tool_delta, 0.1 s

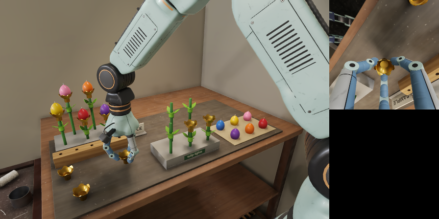R -128 389 523, 0 100 0, -67 0 74, 32, tips 0 -23 146, 21 12 146, -21 12 146. Base. Camera 452, -1 41 91, 100 2 0

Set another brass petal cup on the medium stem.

R486493459500500503485t500505499i494496498m507496498
